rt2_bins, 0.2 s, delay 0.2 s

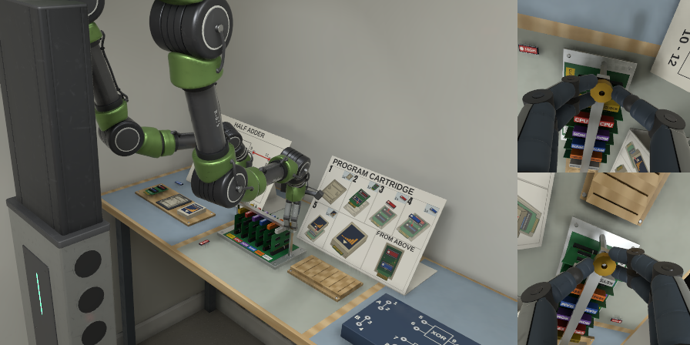R 570 -113 928, -3 -1 -100, -89 -46 3, 15, tips 0 -18 145, 12 14 145, -12 14 146. L 576 131 929, -2 -1 -100, 100 9 -2, 15, tips 0 16 144, 12 -15 145, -12 -16 146. Base. Camera -590 -1047 1754, 67 62 -41, 70 -71 5

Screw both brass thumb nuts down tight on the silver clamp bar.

0 128 128 128 128 128 128 254 128 127 129 128 129 129 128 129 129 128 128 128 128 128 127 255 128 128 129 128 128 128 128 130 128 128 128 128
